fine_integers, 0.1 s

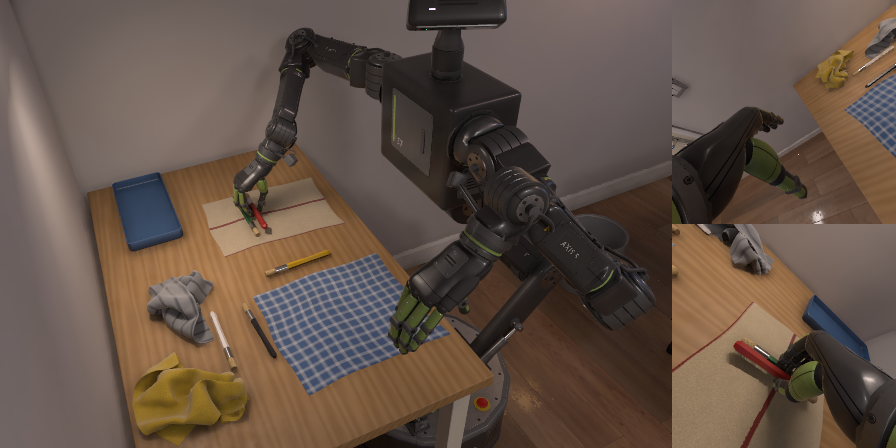R 397 -291 811, 1 0 -100, 100 6 1, 11, tips 15 32 124, 22 58 125, 4 58 125, -12 58 121, -28 55 109. L 337 456 1065, 0 0 -100, -100 0 0, 96, tips 15 12 123, 21 -106 124, 4 -106 125, -13 -107 122, -28 -104 102. Base. Camera 677 915 1672, -31 -73 -60, -91 42 -4
39728,-29123,81086,21529,22847,110,1149,1524,3170,12446,2174,5819,12520,369,5818,12498,-1196,5800,12107,-2781,5530,10911,33674,45602,106511,22193,-22211,11,9600,1505,1197,12309,2111,-10565,12424,396,-10618,12530,-1255,-10691,12154,-2814,-10437,10222,0,0,0

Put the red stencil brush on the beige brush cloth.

39705,-29146,81063,21535,22842,110,0,1674,4420,12096,2080,5073,12283,384,5415,12344,-1241,5766,12096,-2770,5600,10909,33676,45597,106513,22192,-22209,-2,9600,1503,1197,12309,2112,-10565,12424,396,-10618,12530,-1257,-10691,12154,-2815,-10437,10222,1,-1,-1
